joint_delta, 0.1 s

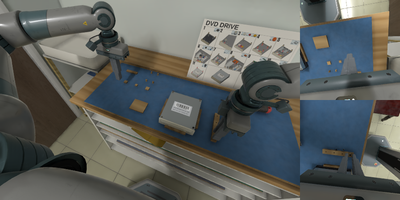R joints 104 33 -105 133 -85 76 9, 422 -115 53, -2 0 -100, -100 1 2, 17. L joints 99 64 -93 116 -85 92 -128, 522 362 94, 1 -1 -100, 1 100 -1, 0. Torso joints 589. Camera 126 31 510, 59 25 -77, 39 -92 0

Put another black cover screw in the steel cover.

R498500498501495500502500 L500500500500500500500501
